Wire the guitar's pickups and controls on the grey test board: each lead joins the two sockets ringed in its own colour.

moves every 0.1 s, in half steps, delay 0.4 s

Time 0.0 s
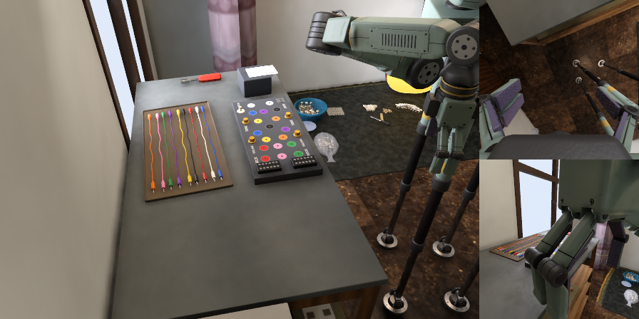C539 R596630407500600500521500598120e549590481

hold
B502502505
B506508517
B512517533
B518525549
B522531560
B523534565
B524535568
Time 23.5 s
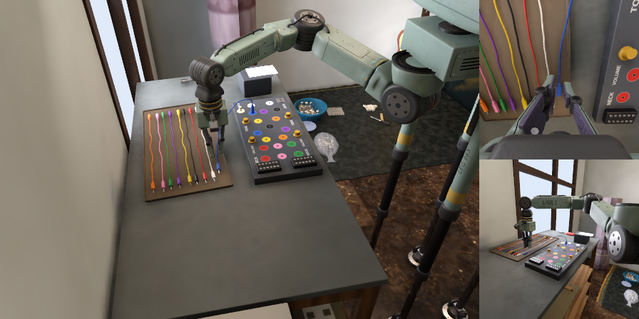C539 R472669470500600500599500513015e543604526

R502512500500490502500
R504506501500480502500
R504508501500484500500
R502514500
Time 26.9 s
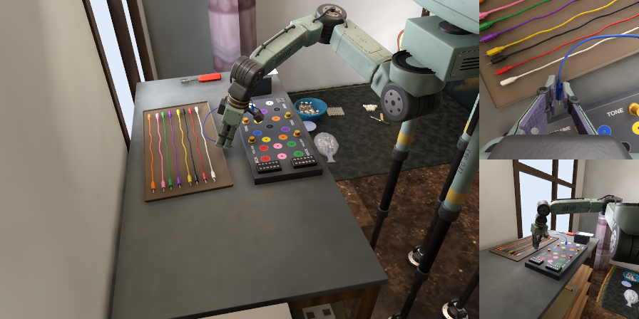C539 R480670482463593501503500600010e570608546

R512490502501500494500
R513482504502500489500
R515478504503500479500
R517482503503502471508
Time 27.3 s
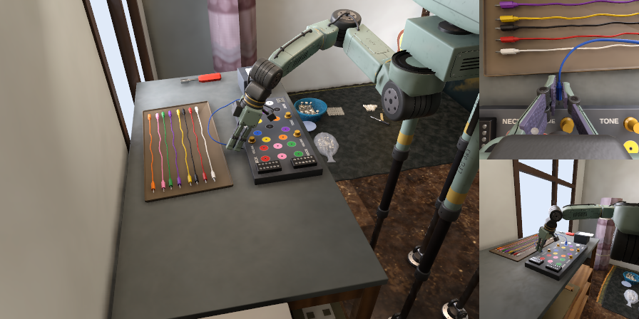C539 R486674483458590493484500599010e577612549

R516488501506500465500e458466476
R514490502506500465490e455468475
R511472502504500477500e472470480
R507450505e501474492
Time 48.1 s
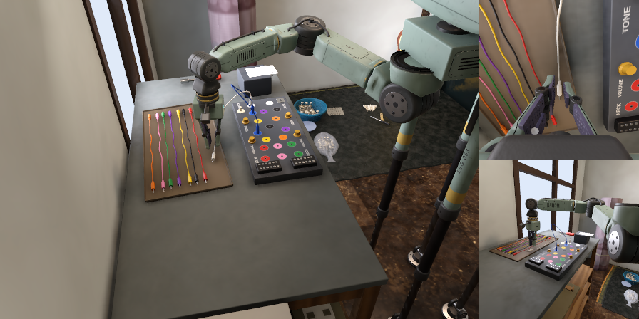C539 R469671481500600500600500494015e544611531

R500506500
R500502502500500500495
hold
hold
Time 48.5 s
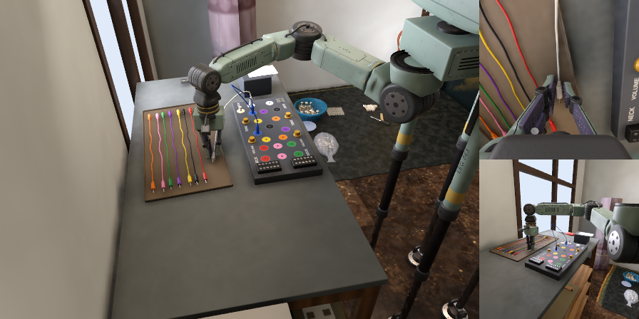C539 R469677479500600500600500494015e543614531

hold
R500500500
R500484500e502484498
R500466500
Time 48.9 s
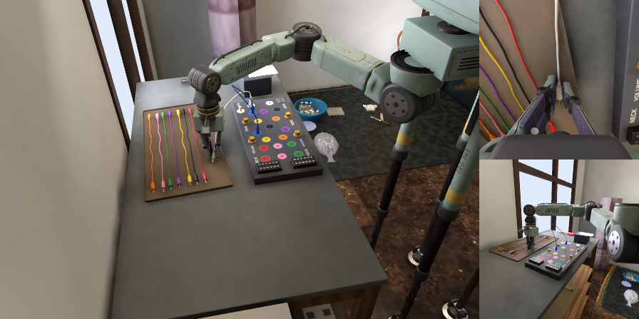C539 R469678479500600500600500494011e543614531

R500456500
R500460500
R498476500
R500492500
hold
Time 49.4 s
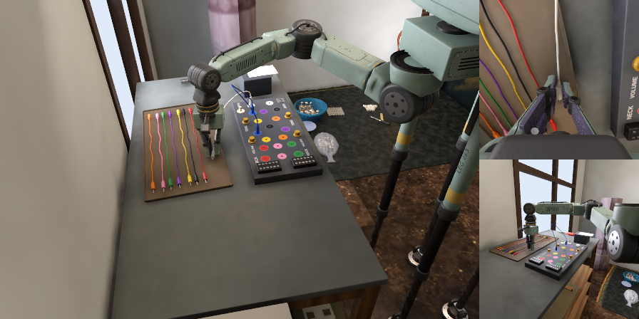C539 R469673479500600500600500494011e543611531

hold
hold
R498484512500492500500
R496466527500480500500
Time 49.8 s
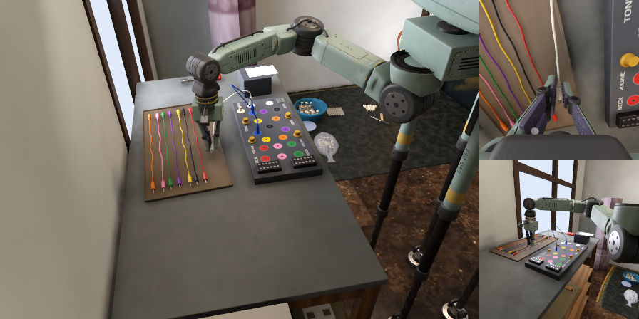C539 R469669479500600500600500494011e544610530

R492450550502464500500
R489450573504448499500e518482509
R485470598506432501500e525492518
R483490618507416503500e530506525
R480502629509408505500e533516529
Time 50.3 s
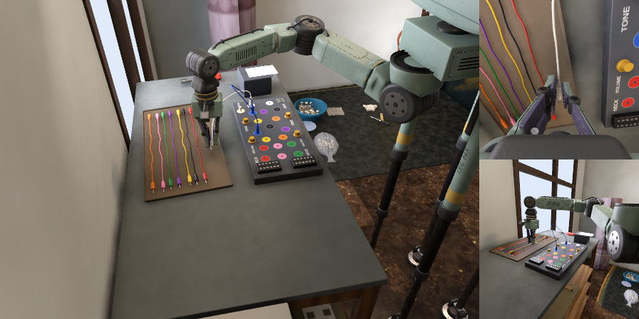C539 R468666482500600500600500500011e544609531

R479504635509402509500e535518531
R483504634508402511500e538522532
R488508628508406513500e544526533
R507520604509414521500e570534545
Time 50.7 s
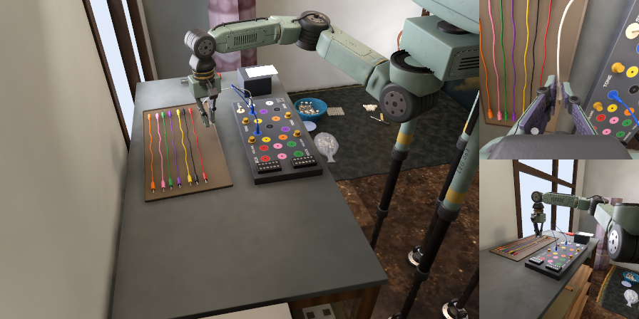C539 R465659504498600503584500553011e551609536

R530534572509426529500e600548557
R552548546506436536500e627568561
R563554524502448538500e640580550
R554546508499468529500e610566531
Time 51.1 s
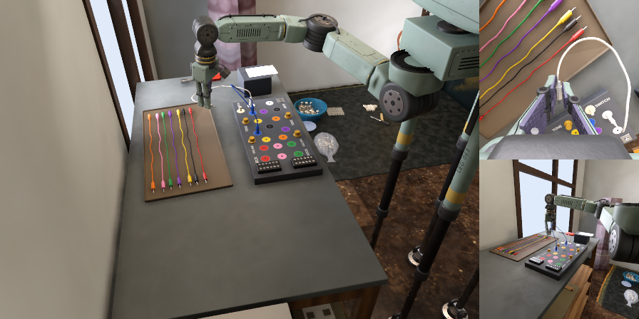C539 R462661532486599503531501595011e561614544

R537534502498484514500
R521518503499494504500
R514508502
R514488502499500496500
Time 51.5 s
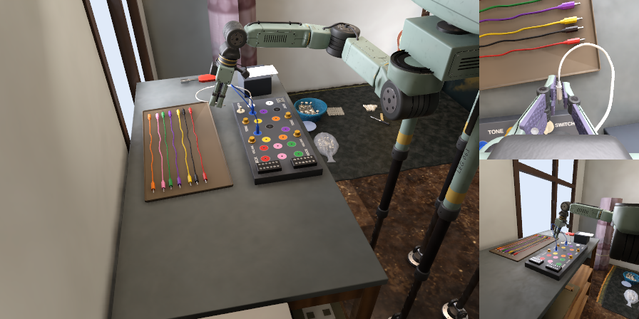C539 R471669540464593497492500600011e582625553

R514478502500500490500
R515478504503500479500
R514482502505500471500
R516486501504500465500
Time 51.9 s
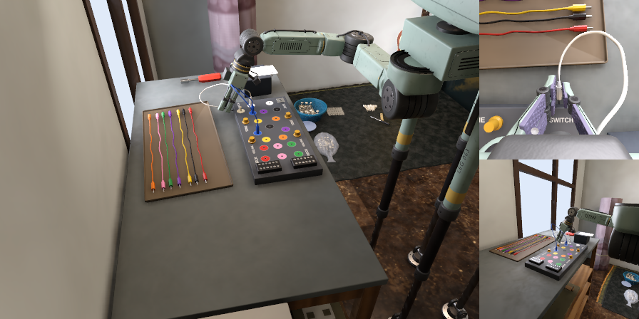C539 R477674541458591493484500599011e591631555

R518486501504500465494e451452486
R512474502504500477494e470460489
R504454501503500491494e487466492
R500428500e491460491
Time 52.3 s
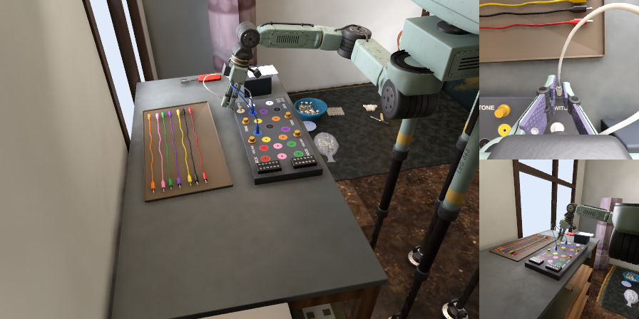C539 R480669541473596496484500599011e584623553

R502412500e496456490
R516420501e509462494
R537444506500502502500e533474503
R571468511e573490513
